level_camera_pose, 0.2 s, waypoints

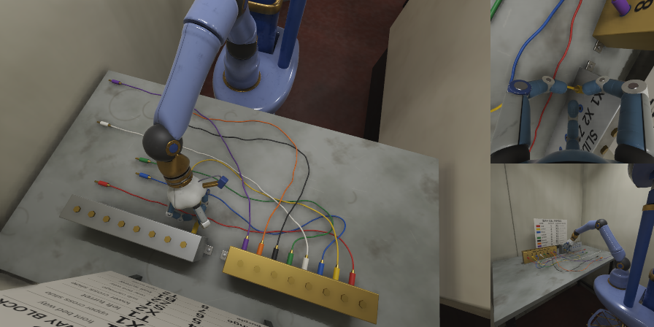R -114 616 74, 16 87 -47, -39 -38 -84, 27, tips 0 -17 133, 20 14 128, -19 13 129. Base. Camera 676, 2 94 35, 100 -2 0
R472654269516587453461462416027t500500500i500500500m500500500 B500500500

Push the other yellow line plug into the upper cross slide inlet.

R472650271516587453461462416025t500497501i498497505m502498503
